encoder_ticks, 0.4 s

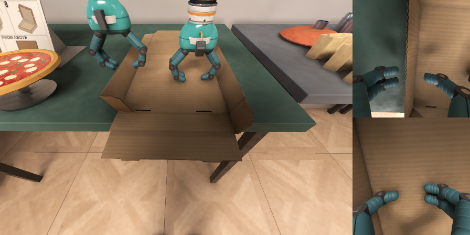R joints 80 30 -72 74 76 -81 -29, 516 -51 3, 0 1 -100, 1 100 1, 46, tips 0 -32 130, 12 31 131, -12 31 131. L joints 79 44 -69 82 -100 84 -38, 524 147 38, -1 0 -100, -2 -100 1, 45, tips 0 32 130, 12 -30 131, -12 -31 130. Torso joints 470. Base. Head 0 50. Camera 184 0 216, 64 0 -76, 0 -100 0
2964,2390,1227,2892,2908,1124,1713,46,0,-32,130,12,31,131,-12,31,131,2944,2551,1267,2982,905,3003,1617,45,0,32,130,12,-30,131,-12,-31,130,470,0,0,2048,2048,2616

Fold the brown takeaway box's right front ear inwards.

2962,2383,1222,2881,2905,1126,1712,49,0,-32,131,12,35,133,-12,33,133,2977,2465,1219,2910,859,3034,1647,45,0,31,129,12,-30,130,-12,-30,130,470,0,0,2048,2048,2616
